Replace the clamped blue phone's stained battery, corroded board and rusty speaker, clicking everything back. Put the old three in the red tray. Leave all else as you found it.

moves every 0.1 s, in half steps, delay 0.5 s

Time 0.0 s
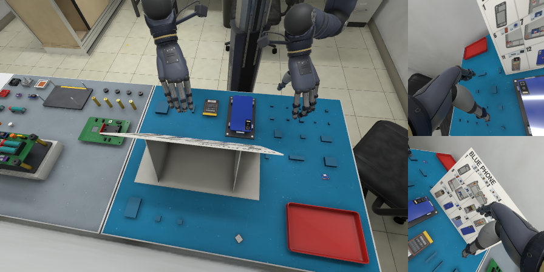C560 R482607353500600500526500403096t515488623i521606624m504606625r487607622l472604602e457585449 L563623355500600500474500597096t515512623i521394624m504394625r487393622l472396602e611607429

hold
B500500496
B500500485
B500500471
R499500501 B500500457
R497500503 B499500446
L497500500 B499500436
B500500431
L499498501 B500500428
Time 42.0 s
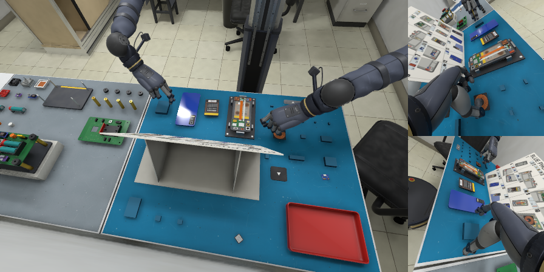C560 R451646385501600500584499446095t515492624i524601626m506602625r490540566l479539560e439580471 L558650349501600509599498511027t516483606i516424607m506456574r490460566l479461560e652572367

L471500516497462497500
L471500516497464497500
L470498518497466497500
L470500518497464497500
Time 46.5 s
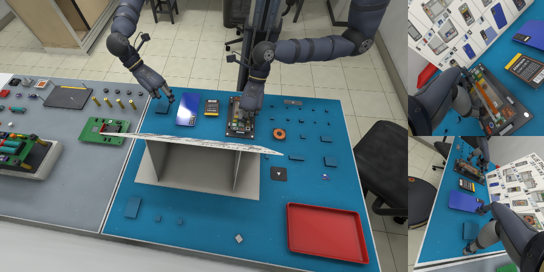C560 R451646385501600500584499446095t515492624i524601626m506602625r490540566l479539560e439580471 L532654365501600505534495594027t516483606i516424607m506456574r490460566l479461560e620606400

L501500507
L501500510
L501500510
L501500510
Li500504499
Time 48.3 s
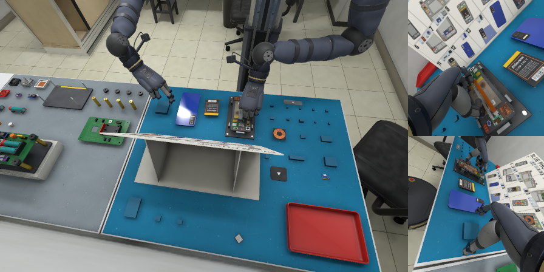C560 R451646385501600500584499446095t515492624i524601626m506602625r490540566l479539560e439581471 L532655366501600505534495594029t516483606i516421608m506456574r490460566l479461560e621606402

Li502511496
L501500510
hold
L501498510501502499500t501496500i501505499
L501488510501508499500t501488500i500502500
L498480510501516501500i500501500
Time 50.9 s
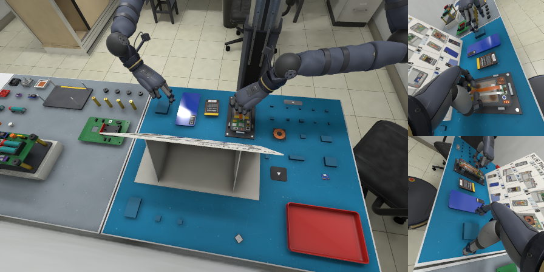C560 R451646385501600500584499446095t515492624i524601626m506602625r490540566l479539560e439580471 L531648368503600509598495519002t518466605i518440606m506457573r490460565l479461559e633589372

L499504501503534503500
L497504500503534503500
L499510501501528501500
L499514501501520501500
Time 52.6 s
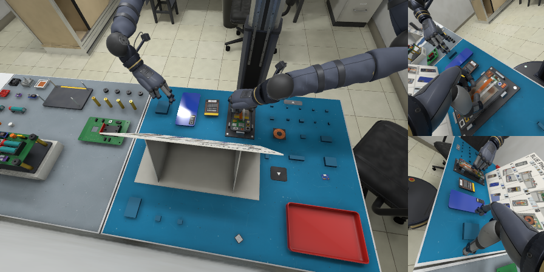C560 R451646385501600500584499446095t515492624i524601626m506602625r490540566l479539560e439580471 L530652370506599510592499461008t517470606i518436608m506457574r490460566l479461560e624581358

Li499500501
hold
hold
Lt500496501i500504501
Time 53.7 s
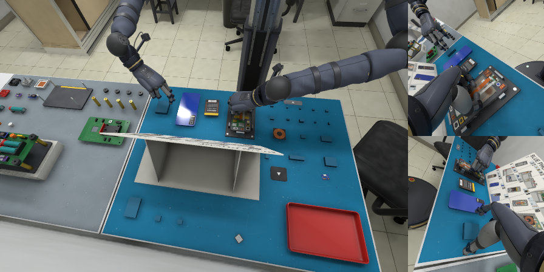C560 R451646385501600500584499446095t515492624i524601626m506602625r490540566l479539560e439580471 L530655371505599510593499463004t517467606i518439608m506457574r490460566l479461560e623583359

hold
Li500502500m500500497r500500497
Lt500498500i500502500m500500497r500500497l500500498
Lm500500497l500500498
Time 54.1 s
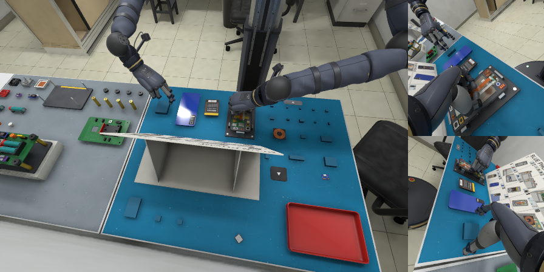C560 R451646385501600500584499446095t515492624i524601626m506602625r490540566l479539560e439580471 L530655371505599510593499463001t517466606i518443607m506457574r490460566l479461560e623583359

L503502500m500500497r500499497l500500498
L503496500i500502500m500500497l500499498
L501488499
L500478500t501497499i501503499r500499499
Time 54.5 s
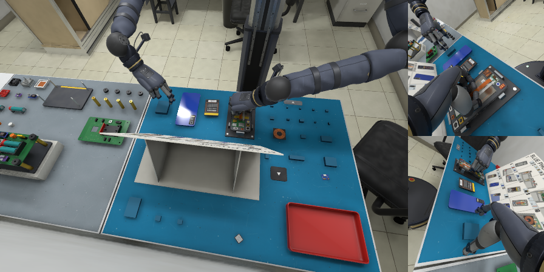C560 R451646385501600500584499446095t515492624i524601626m506602625r490540566l479539560e439580471 L530656371505599510593499463000t517465605i519444607m506456571r490460563l479461557e623583360

L500474500
L500476500
L500484500m500499500
Lt500498500i500502499
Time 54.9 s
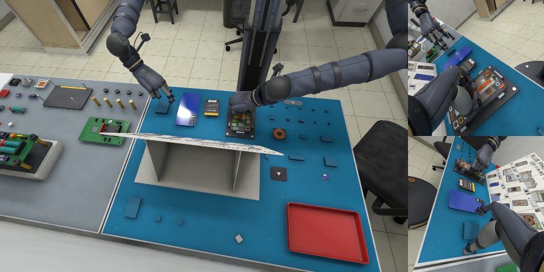C560 R451646385501600500584499446095t515492624i524601626m506602625r490540566l479539560e439580471 L530655371506599510593498463000t517465605i519445607m507456568r490459560l479460554e624583359

Lm500500501r500500501
Ll501500501
hold
hold
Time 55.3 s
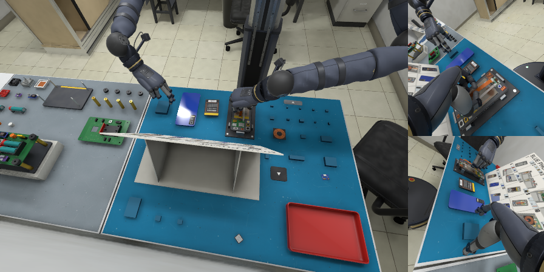C560 R451646385501600500584499446095t515492624i524601626m506602625r490540566l479539560e439580471 L530650371506599510593498463000t518464606i519445608m507456566r490458559l478460554e625581358

L510480499
L524464493
L556470483501498501500
L583486476503496503500e578466509
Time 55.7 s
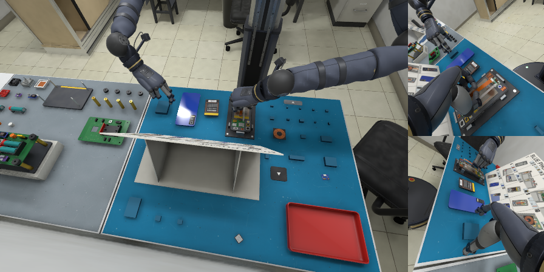C560 R451646385501600500584499446095t515492624i524601626m506602625r490540566l479539560e439580471 L530650371506599510593498463000t517464606i519445608m507456567r490458560l479460554e625581358

L598496472501496504500e585462516
L600500471500496503500
L600500471501496501500
L598500472501496501500
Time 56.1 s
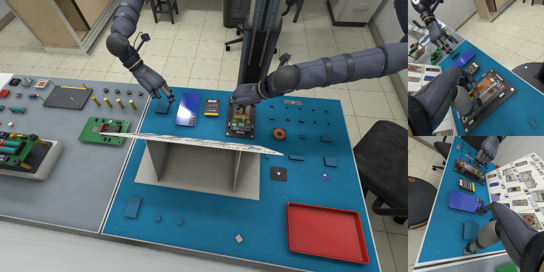C560 R451646385501600500584499446095t515492624i524601626m506602625r490540566l479539560e439580471 L534645369505599510593499463000t517464606i519445608m507456567r490458560l479460555e628579357

L597500471500496503500
L598502472500496503500
L600502471501496501500
L595506472501496501500
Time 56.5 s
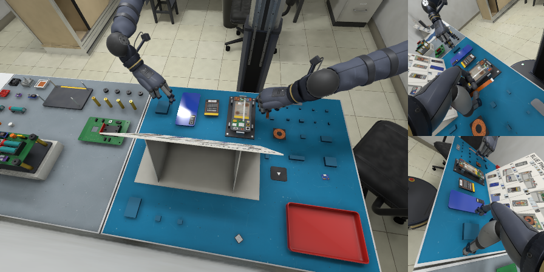C560 R452646385501600500584499446095t515492624i524601626m506602625r490540566l479539560e439581471 L555644363503599511594501466000t517464606i519445608m507456567r490458560l479460555e646571361

L581526475501496501500
L564552480501498501500
L536570491501498501500e489524503
L511572497e479530495
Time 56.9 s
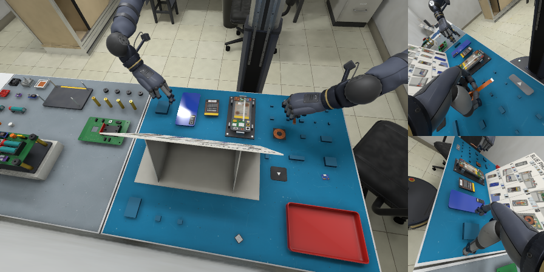C560 R451646385501600500584499446095t515492624i524601626m506602625r490540566l479539560e439581471 L576644356500599511595503469000t517464606i519445608m507456567r490458560l479460555e661563368

L500556500
L500536500
L500516500
hold
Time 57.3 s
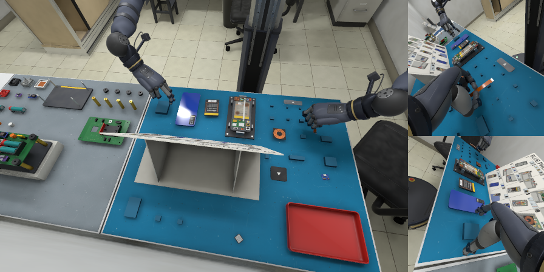C560 R451646385501600500584499446095t515492624i524601626m506602625r490540566l479539560e439581471 L592651351498599512596505472000t517464606i519445608m507456567r490458560l479460555e667560374

hold
hold
Lt500499500i500501500
Lt499500500i500501500
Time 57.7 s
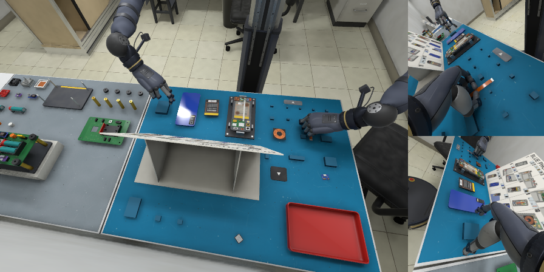C560 R451646385501600500584499446095t515492624i524601626m506602625r490540566l479539560e439580471 L593662351498599513596505472000t517464606i519445608m507456567r490458560l479460555e663566373

Lt500502500i500498500
Lt500503501i500497500
Lt500505501i499495500
Lt500504500i499493500m500500502r500501501l500500501
Li499494500m500500504r500500502l500501502
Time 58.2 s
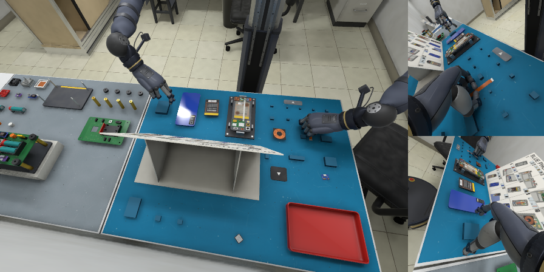C560 R451646385501600500584499446095t515492624i524601626m506602625r490540566l479539560e439580471 L593662351498599512596505472000t517464606i519445608m507456567r490458560l479460555e663566373

Lm500500505r500500503l500501504
L500498500i500499500m500500504r500500503l500501503
L500494500m500500503
L500488500r500500502l500500502
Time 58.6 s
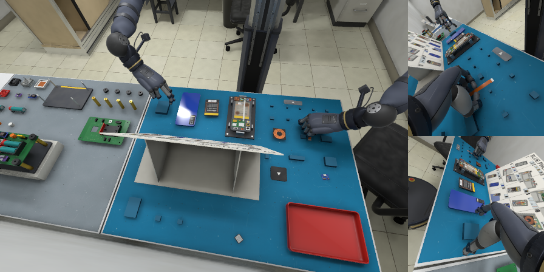C560 R451646385501600500584499446095t515492624i524601626m506602625r490540566l479539560e439581471 L593662351498599512596505472004t517467607i519441608m507456567r490458560l479460555e663566373

L500482500r500500502
L500484500
L500492500r500501501
hold
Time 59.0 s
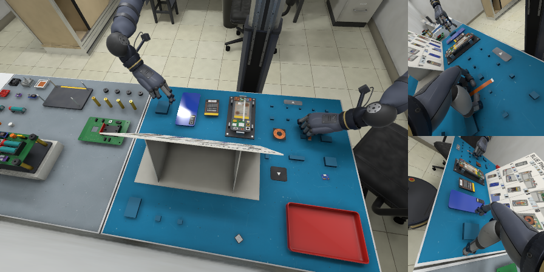C560 R451646385501600500584499446095t515492624i524601626m506602625r490540566l479539560e439580471 L593662351498599512596505472008t517469606i518436608m507456573r490459564l479461558e663566373

hold
L496478501t500504500i499496500
L491456503500496500500t499512501i498488499
L482456504499482499500t498511501i498488500
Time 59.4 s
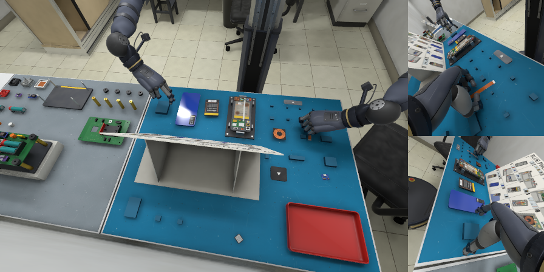C560 R451646385501600500584499446095t515492624i524601626m506602625r490540566l479539560e439580471 L593659351498599512596505472008t517469606i518437608m507457574r490459566l478461560e664564373

L469468508499470496500t499509500
L459484509499464496500
L453494509499464496500i500499500
L450500512499464496500
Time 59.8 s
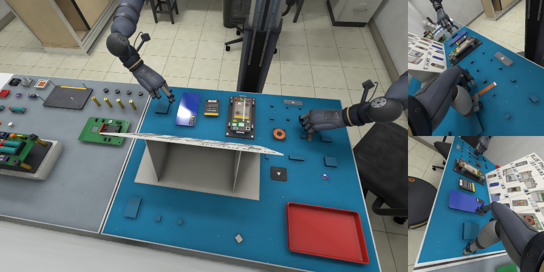C560 R451646385501600500584499446095t515492624i524601626m506602625r490540566l479539560e439580471 L592656351498599512596505473011t517471606i518435608m507456574r490460566l479461560e664563373

L450500512500464497500
L449498513499464499500
L450498515497464497500
L450500512499464496500
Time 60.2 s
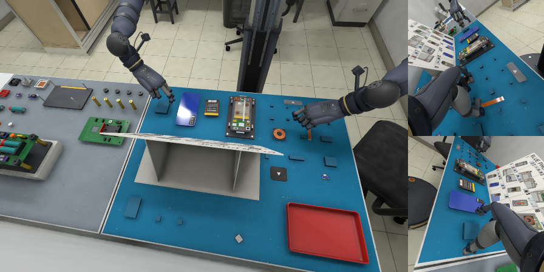C560 R451646385501600500584499446095t515492624i524601626m506602625r490540566l479539560e439580471 L585650353499599511600502495027t516482607i516424608m507456574r490460566l479461560e667559374

L452500507499462496500
L452500507497462497500
L452500510497464497500e467560529
L452500510499464496500e460560527
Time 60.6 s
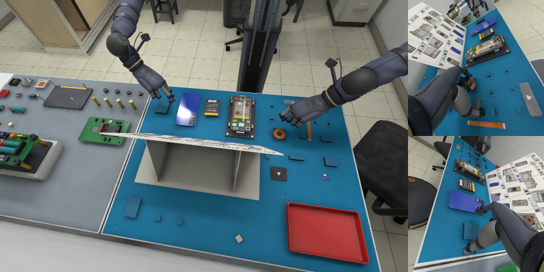C560 R451646385501600500584499446095t515492624i524601626m506602625r490540566l479539560e439580471 L575650355499599510598500518027t516482606i516424608m507456574r490460566l479461560e665562374

L450500509497464494500e453562532
L452500510497464494500e446562533
L450500512499464496500e441560534
L450500512497464497500e436558534
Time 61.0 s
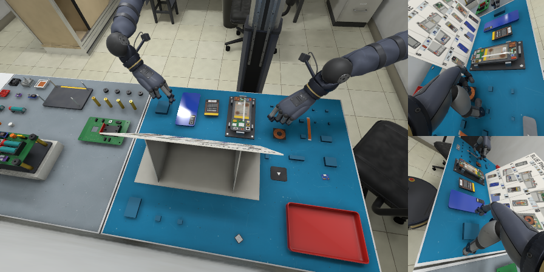C560 R451646385501600500584499446095t515492624i524601626m506602625r490540566l479539560e439580471 L563650358498600509588497547027t516482606i516424608m507456574r490460566l479461560e661574380

L452500510499464496500e430552534
L450500509499464496500e426548532
L452504510497464494500e423542532
L455512510497466494500
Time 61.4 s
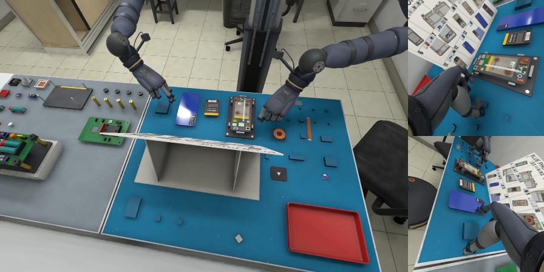C560 R451646385501600500584499446095t515492624i524601626m506602625r490540566l479539560e439580471 L552650360500600507572495569027t516482606i516424608m507456574r490460566l479461560e651587387

L460518510499470496500
L476522507499482499500
L491522503
L500516500
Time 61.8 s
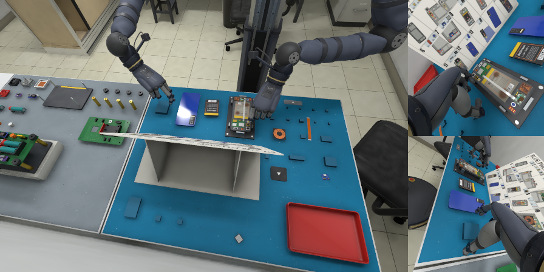C560 R451646385501600500584499446095t515492624i524601626m506602625r490540566l479539560e439580471 L543650362500600507553494585027t516482606i516424608m507456574r490460566l479461560e636599394

L500506500500500500500
hold
hold
L501500504i500499500
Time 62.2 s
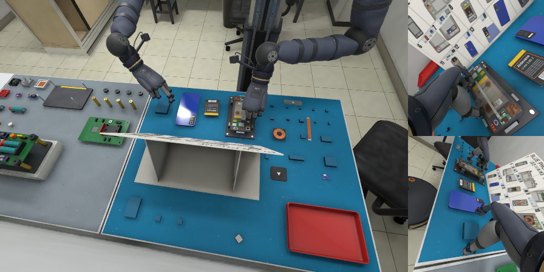C560 R451646385501600500584499446095t515492624i524601626m506602625r490540566l479539560e439580471 L535654364502600506533494594027t516482606i516424608m507456574r490460566l479461560e623605401

L501500507
L501500510
L501500510
hold
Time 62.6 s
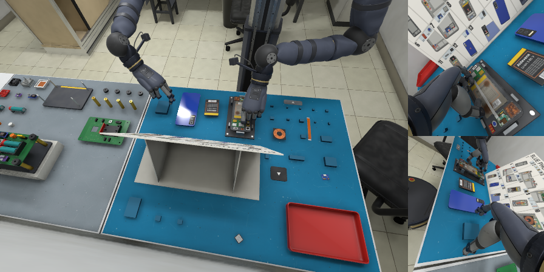C560 R451646385501600500584499446095t515492624i524601626m506602625r490540566l479539560e439580471 L535655364502600506533494594027t516482606i516424607m507456574r490460566l479461560e622605401

Li500503500
Li500504500
Li500505500
Li501506500
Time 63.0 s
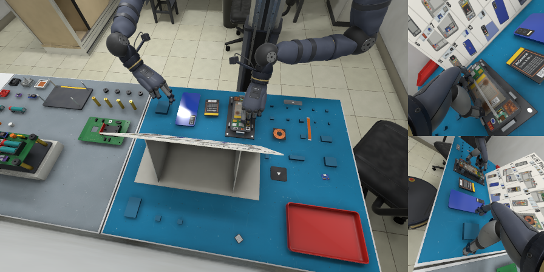C560 R451646385501600500584499446095t515492624i524601626m506602625r490540566l479539560e439580471 L535655366502600505533494594029t516482606i516421608m507456574r490460566l479461560e622605402

hold
Li501506499
Li501507499
hold
hold
L500500506i501507498
Li501508498
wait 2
L501498507i501508498
Li501509498
L501498507i501509497
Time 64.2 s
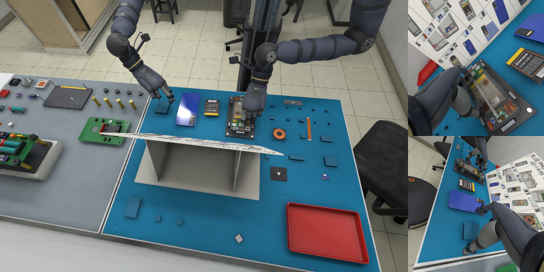C560 R451646385501600500584499446095t515492624i524601626m506602625r490540566l479539560e439580471 L535655366502600505533494594028t516482606i516422608m507456574r490460566l479461560e622605402

hold
Li501509497
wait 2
L498488507501508501500t501496500i501505498
L498478507501516501500t501488500i500502499
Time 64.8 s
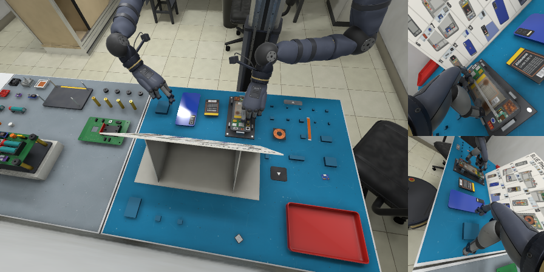C560 R451646385501600500584499446095t515492624i524601626m506602625r490540566l479539560e439580471 L535655366502600506533494594028t516482606i516423608m507456574r490460566l479461560e622605402

L498480507501526501500i500501500
L500488500500532503500
L501494499503534503500t501496500
L501496499503536503500i500499500e531480457
